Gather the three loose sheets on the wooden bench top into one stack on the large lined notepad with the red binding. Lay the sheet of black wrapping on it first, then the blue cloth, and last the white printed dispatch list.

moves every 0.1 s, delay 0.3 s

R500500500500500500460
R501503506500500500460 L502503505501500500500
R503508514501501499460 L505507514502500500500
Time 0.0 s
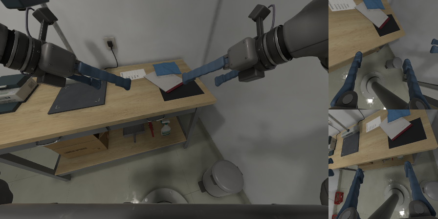C549 R529558328458573553590529531124e627555294 L458558323546573551588472461124e366566290

R505515528501501498500 L510513527504500500500
R508522541502502497460 L514519541506500500500
R510528552502502497460 L518524551508500501500
R511531558503503496460 L520528557509499501500
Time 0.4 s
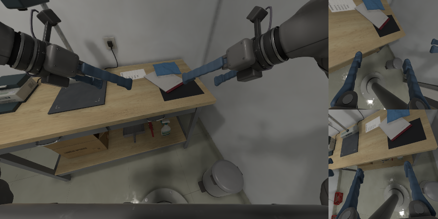C549 R529559330458573554591529531115e627555293 L459560326546573551588472461124e366567290

R511533561503503496460 L521529559510499500500
R511534562503503496484 L521530561510499500500e520532512
R511534563503503496500 L521530561510499500500
R512534563503503496500 L522530561510499500500
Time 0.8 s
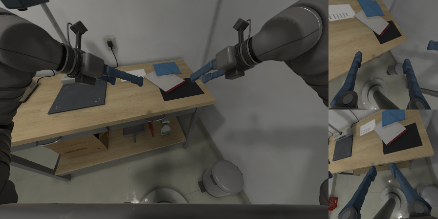C549 R532568347462574556592525530037e627560293 L465567342545569557588476459124e369573293

R512534563503503496500 L521529561510499500500
R512533563504503496500 L521529561511499500500
R512533563504504496500 L521529561511499501500
R512534562504504496500 L521530561511499501500
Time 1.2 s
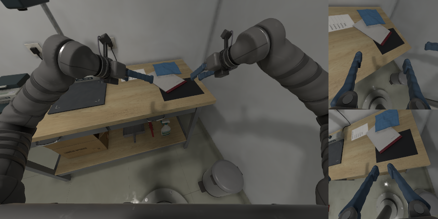C549 R536578367467574559594520527026e625566295 L472577361545562564588480457124e376582297

R512533562503503496500 L521530561510499501500
R511534562503503496500 L521530561510499500500
R511533563503503496500 L522529561510500500500e531519510
R511534563504503495500 L522529561510500500500e527509512
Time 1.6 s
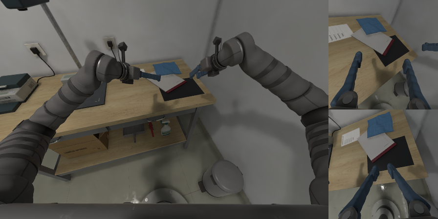C549 R540589387473574562596515524026e620571299 L479586381544555571589486456124e385591301

R511534563504503495500 L521529562511499500500e524500514
R511533563504503496500 L521529561511499500500e525495517
R511533562503504496500 L521529561511499500500e528493518
R512533562503504496500 L521528561510499500500e533492519
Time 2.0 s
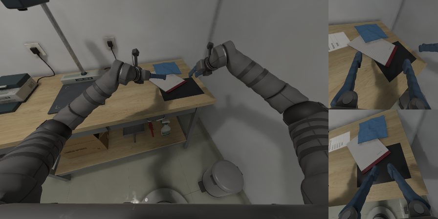C549 R544600407478573565597509522026e612575304 L486596401544548576589491455124e395597304

R511533561503503496500 L520529560510499500500e540495519
R510533560504503496500 L520530560509500500500
R507535552 L518532557507500500500
R503538542503502497500 L516536554505500500500
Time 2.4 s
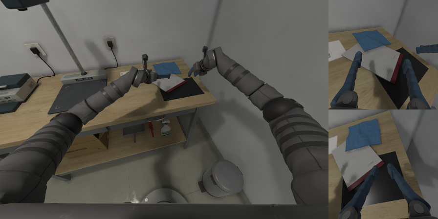C549 R548611427484572567598504519026e600578311 L493605421543540581589496455124e404595310

R501537529 L512533546
R499533520 L509528536
R498527512 L504518524
R498521506 L502509513501499500500
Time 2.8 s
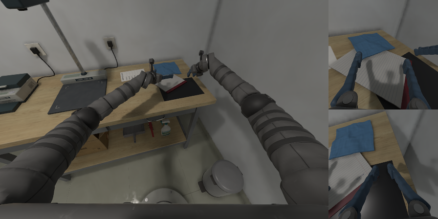C549 R551623444487571569599501517026e583579318 L499616439543534584589500454124e420594315

R499515502
hold
R499504500
hold
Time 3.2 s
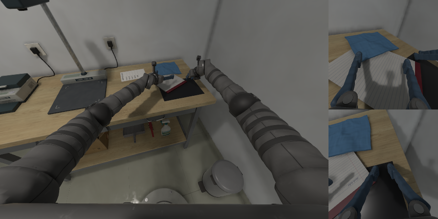C549 R550632448488571570599500517026e573580320 L501622446543533584589500454124e433591319

R500504500
hold
L500501502
L501505506
L504510510
L506515511499501500500
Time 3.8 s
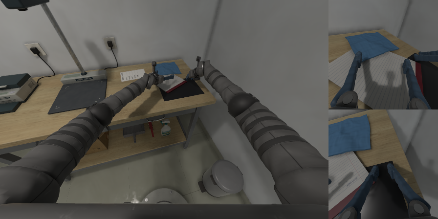C549 R550632448488570570599500517026e572580320 L501622447543532584589500455124e434591319

L503512512499500500500
L498508512500499500500
L497506510e529493500
L498506508501499500500e530498497
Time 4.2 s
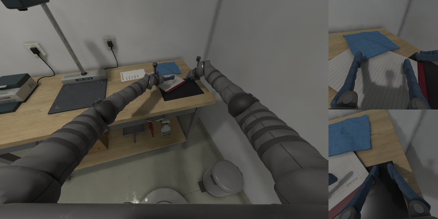C549 R550632448488570570599500517026e572580320 L503626449544533584589500454124e439588320

L499510504e531501496
L500511501e525501496
L500509499500501500500e516500497
L501506499e508499499
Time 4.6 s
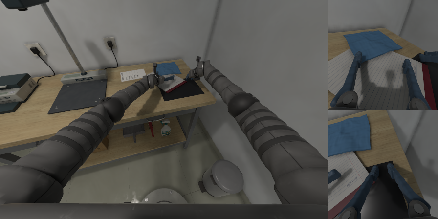C549 R550632448488570570599500517026e572580320 L502627452542533585590500456124e447585321

hold
hold
hold
hold
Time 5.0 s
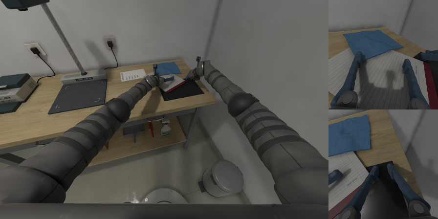C549 R550632448488570570599500517026e572580320 L502629452542532585589501455124e453585320

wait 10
Le498497501
Le498497502
Le498496502
Le497496502
Le497495502
Le497495502
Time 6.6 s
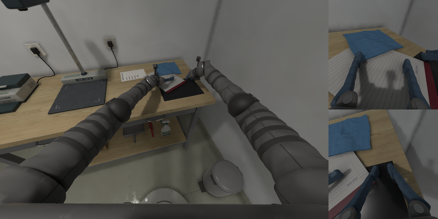C549 R550632448488570570599500517026e572580320 L502629452542532585589501455124e454585320

Le497494502
Le497494503
Le498493503
Le498493503
Le498492503
Le496492503
Le493492504
R501505498 L499505496499500500500e478489507
R503505497 L497505492498500500500e460485510
R505505495 L495505486e446482511
R507505492 L491510479496500501500e438479511
R510505490 L482519470493499502500e429478509
R512505488 L475523462490498504500e423477506
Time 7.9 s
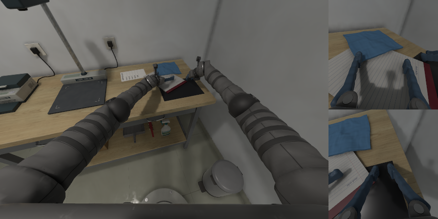C549 R550632448488570570599500517026e573581320 L503628452542532585589501455124e452585320

R514505486 L472525454488497505500e421474503
R515505485 L471526449486498506500e425473500
R516505485 L475522449487499506500e438475497
R516505485 L484511459491500504500e456479496
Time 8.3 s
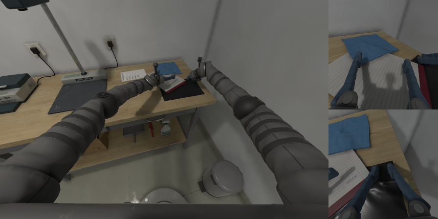C549 R552632445488570571599500517026e579583318 L504624450544528585588501453124e440580322

R515505486 L489506465494501503500e467481496
R514505487 L490505470495501502500e474485496
R511505491 L494505480e483490497
R507505494 L497504489e492494499
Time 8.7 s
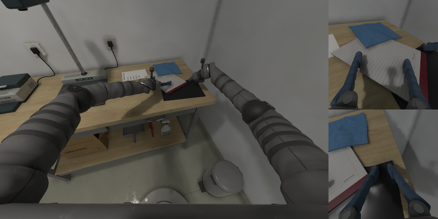C549 R556632441488570571599500517026e587586315 L495629435540541582590501456124e418572322

Le499498500
hold
hold
hold
